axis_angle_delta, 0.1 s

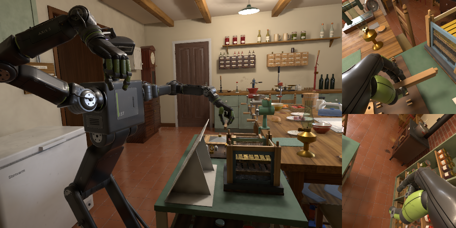R 375 -357 487, 0 0 -100, 100 0 0, 22, tips 15 21 124, 15 72 125, 6 43 74, -10 40 66, -21 39 60. L 463 448 215, 6 -27 -96, -97 -25 1, 10, tips 15 -34 124, 24 -59 125, 6 -59 125, -10 -43 56, -22 -42 51. Base. Camera 846 -871 514, -49 85 -17, 87 49 -4

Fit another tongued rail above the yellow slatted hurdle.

right position: 0.0 0.0 0.0; rotation: 0.61 -0.79 0.07 0.1; gripper: 2.2; thumb: 0.0 0.0 0.0; index: 0.0 0.0 0.0; middle: 0.0 0.0 0.0; ring: 0.0 0.0 0.0; little: 0.0 0.0 0.0
left position: 5.9 -2.8 0.8; rotation: 0.43 -0.21 0.88 0.8; gripper: 0.0; thumb: 0.0 -0.3 -0.1; index: -0.1 0.3 -0.1; middle: 0.0 0.3 -0.1; ring: 0.0 0.0 0.1; little: 0.1 0.1 0.1
base: 0.0 0.0 0.0
